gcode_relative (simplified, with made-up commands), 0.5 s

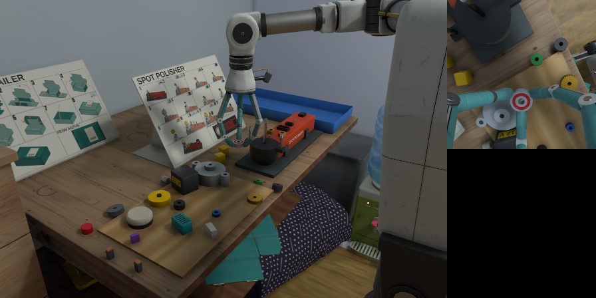R 498 -296 878, 0 1 -100, -53 85 1, 26, tips 0 -19 199, 16 9 199, -18 10 199. Base. Camera -3 468 1297, 53 -73 -44, -81 -59 0

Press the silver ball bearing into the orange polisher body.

G91 G1 X-2.9 Y-103.1 Z47.4 A0.0 B-0.1 C13.7 S11.4
M100 (index) 0.8 -0.3 -0.2
